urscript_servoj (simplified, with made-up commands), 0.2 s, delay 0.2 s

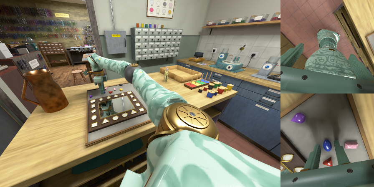R joints 103 50 -94 44 -126 116 -76, 560 -518 1091, 0 0 -100, 52 -85 0, 33. L joints 148 23 -91 87 -95 141 -162, 337 89 1392, 0 0 -100, 0 -100 0, 110. Torso joints 368. Base. Head -68 32. Camera 90 -84 1427, 33 -79 -52, -92 -38 0
right: servoj([1.8015, 0.8687, -1.6457, 0.7725, -2.2036, 2.0261, -1.3262])
right: rq_move(178)
left: servoj([2.5822, 0.3998, -1.5959, 1.5167, -1.6649, 2.4576, -2.8301])
left: rq_move(0)
set_torso([0.368])
set_base([0.000, 0.000, 0.0000])
set_head([-1.1789, 0.5504])

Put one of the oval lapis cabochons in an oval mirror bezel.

right: servoj([1.7966, 0.8695, -1.6432, 0.7715, -2.2012, 2.0206, -1.3235])
set_base([0.000, 0.000, 0.0006])
set_head([-1.1771, 0.5501])
